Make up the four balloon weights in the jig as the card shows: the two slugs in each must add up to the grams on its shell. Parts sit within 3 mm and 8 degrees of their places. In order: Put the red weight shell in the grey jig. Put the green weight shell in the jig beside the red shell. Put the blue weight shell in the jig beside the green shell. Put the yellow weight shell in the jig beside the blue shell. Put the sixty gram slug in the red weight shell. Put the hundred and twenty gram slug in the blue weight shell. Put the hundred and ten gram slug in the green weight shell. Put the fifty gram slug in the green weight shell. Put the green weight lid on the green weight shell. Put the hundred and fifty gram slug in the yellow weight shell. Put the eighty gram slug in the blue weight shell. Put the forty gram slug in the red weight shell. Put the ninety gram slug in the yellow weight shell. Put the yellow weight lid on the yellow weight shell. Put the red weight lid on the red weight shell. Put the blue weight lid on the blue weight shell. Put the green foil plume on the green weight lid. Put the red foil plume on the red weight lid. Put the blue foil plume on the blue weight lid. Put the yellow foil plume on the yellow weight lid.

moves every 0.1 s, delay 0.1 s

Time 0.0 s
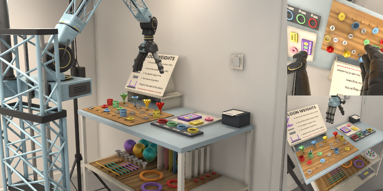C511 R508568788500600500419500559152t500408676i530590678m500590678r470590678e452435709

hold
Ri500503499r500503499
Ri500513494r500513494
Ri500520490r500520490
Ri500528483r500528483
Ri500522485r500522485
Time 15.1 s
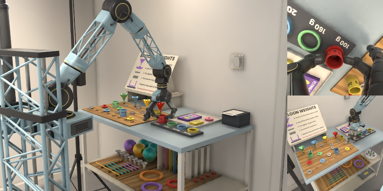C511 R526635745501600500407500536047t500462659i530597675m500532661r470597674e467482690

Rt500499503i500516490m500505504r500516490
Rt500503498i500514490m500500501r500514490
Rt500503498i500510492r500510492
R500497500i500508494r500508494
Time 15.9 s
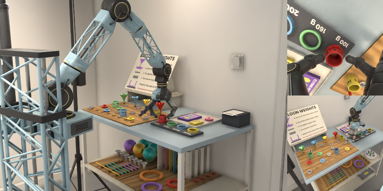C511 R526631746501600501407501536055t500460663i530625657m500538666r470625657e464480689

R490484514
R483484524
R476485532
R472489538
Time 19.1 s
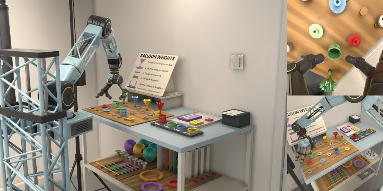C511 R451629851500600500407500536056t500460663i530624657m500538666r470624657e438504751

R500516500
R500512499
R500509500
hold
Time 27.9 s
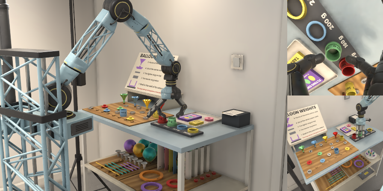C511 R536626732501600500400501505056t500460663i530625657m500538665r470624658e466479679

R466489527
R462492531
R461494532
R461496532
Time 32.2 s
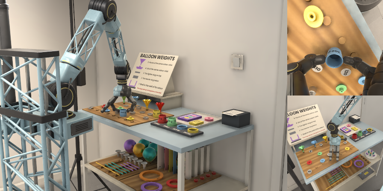C511 R467636790500600500400500505041t500464658i530624657m500528660r470624658e447480715

R500498500i500493506m500492497r500492506
R500494500t500506497i500492506r500492506
R501489499t500508497i500492506m500490498r500492506
R503485497i500492506r500492505
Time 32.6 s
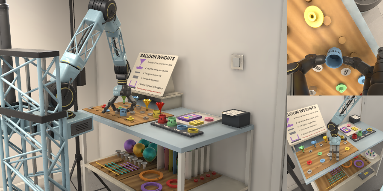C511 R467634790500600500400500505039t500466658i530615665m500527659r470614665e446479713

R509484491t500507498i500492505r500492505e495492488
R517485485i500492505m500489496r500492505e497491485
R525486478i500495503r500492505
R533486472i500495503r500492504
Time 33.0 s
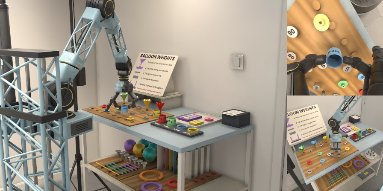C511 R474627783500600500400500505038t500466658i530605672m500528661r470603672e445475706

R536487468
R536488468
R536489468i500498501r500496502
R537490468
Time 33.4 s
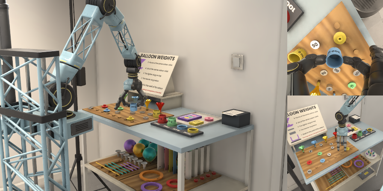C511 R489621769500600501400500505038t500466658i530602674m500528661r470597675e448473696

R537491468
R537492468i500498501r500499500
R537493468
R537495467
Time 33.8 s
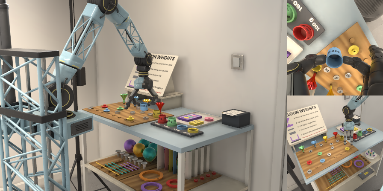C511 R503618757500600501400500505038t500466658i530600674m500528661r470594677e451472687

R537497467
R537498468
R536500468
R536501468
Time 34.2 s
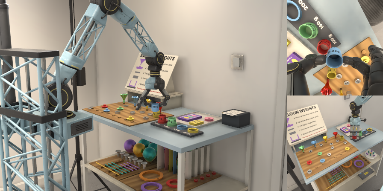C511 R519617742499600501400499505038t500466658i530599675m500528661r470594676e456473681

R537503468
R537505468
R537507468
R536508468
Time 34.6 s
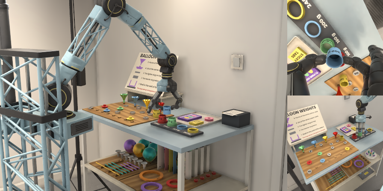C511 R535618728499600500400499505038t500466658i530599675m500528661r470594676e464477675

R533511470
R528512475
R520512483
R512510489
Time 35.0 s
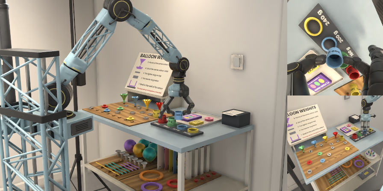C511 R549623716499600500400499505038t500466658i530599675m500528661r470594676e472482670

R505505495
R501502499
hold
hold
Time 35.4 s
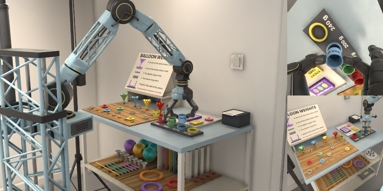C511 R551626714500600500400500505038t500466658i530599675m500528661r470594676e473483670

R500505500
R500511501
R500513501
R500511500
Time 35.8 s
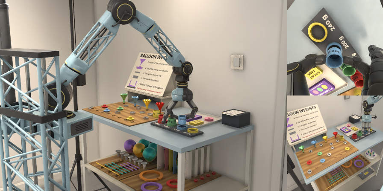C511 R551629714500600500400500505038t500466658i530599675m500528661r470594676e475485671

R500509500499500499500
R500509500
R499509500500500500500
R499509500
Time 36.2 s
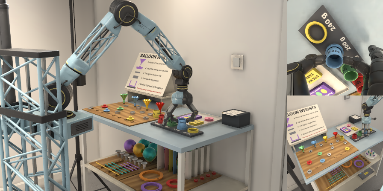C511 R551633714501600500400501505038t500467657i530599675m500528660r470594676e476486672

R500508501
hold
hold
hold
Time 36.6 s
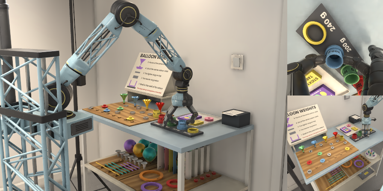C511 R551634714500600500400500505038t500466657i530599675m500527660r470594676e477487672

Rt500505499i500499500m500492498
Rt500502499m500497499
Rt500499500i500501500m500500501
Ri500501500m500501500
Rt500499500
Rt500499500m500501500
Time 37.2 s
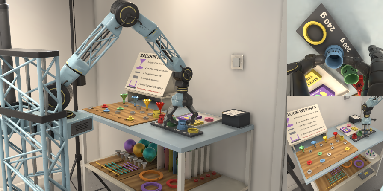C511 R551635714500600500400500505042t500464658i530599675m500529660r470594676e477487672

Rt500497501m500503500
Rt500493506i500508495m500509503r500510495
Rt500493507i500514492m500509505r500517491
Rt500496505i500515491r500517491
Rt500501501i500514490m500502502r500516489
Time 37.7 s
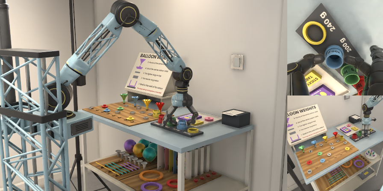C511 R551635714500600500400500505056t500458663i530609669m500537664r470606670e477487672

Rr500514489
R500499501r500511491
R499495502i500505496
R498488504i500505496
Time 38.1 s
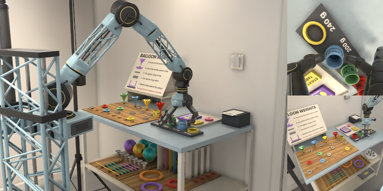C511 R551634715500600500400500505056t500460664i530617664m500538665r470622659e477486672

R494477511i500505496r500502499
R490468520i500505495
R484470531i500504496
R480477540i500504496
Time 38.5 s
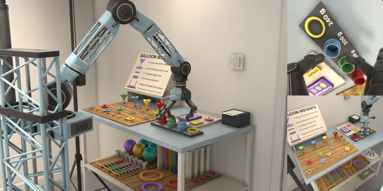C511 R548623721501600500400501505055t500460663i530621660m500538665r470625657e470481674

R478485545i500503497
R477490547
R477496548
R477501548i500503497
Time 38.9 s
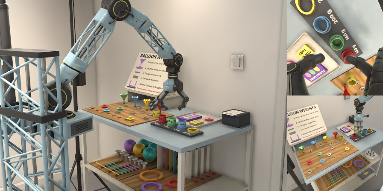C511 R538617741501600500400501505055t500460663i530619662m500538665r470625657e466480683

R476505547i500503497
R476508547i500503497
R476510548i500506494
R477510547
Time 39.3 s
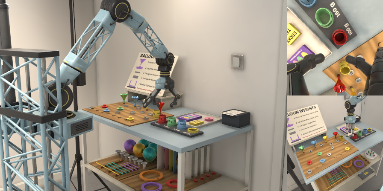C511 R528620761500600499400500505055t500460663i530617663m500538665r470625657e466483694

R479511541
R483511534e498509523
R488509524
R492507515
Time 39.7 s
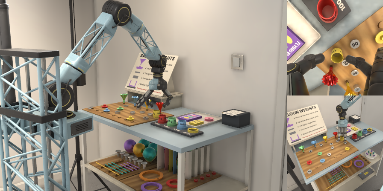C511 R520625778500600499400500505055t500460663i530619662m500538665r470625657e465487704

R497503506
hold
R500500500
hold
R500501500
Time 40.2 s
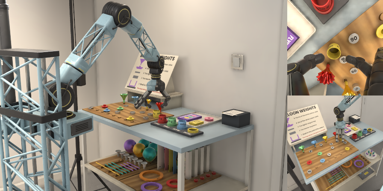C511 R519626781500600500400500505055t500460663i530619662m500538665r470625657e466487705

R500507499
R501515499
R501518500
R500517500
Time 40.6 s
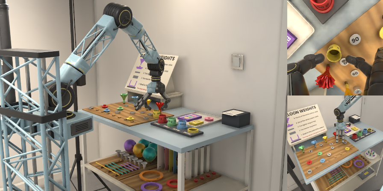C511 R519632781500600500400500505055t500460663i530619662m500538665r470625657e468490707

R500513499501500500500
R500509499
R500504499
hold
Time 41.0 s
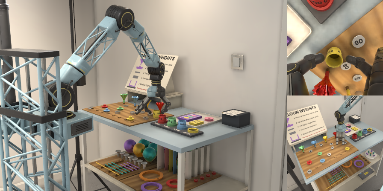C511 R519636781500600500400500505055t500460663i530619662m500538665r470625657e469491708

R500500500
hold
Rt500502497m500498497
Rt500505495m500494495
hold
Rm500495498
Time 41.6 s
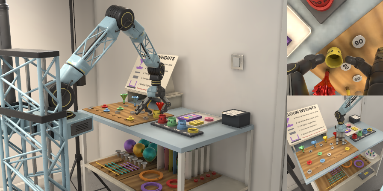C511 R519636781500600500400500505047t500464659i530619662m500534661r470625657e469491708

hold
Rt500501500m500495500
Rt500502500m500495500
Rm500498500
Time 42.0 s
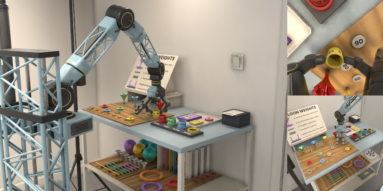C511 R519636781500600500400500505042t500465658i530619662m500530661r470625657e469491708

Rt500500501i500505495m500497498r500499501
Rt500502501i500502498m500494497r500496504
Rt500504500i500498502m500490496r500492507
R500497500t500505499i500495504m500492497r500491507
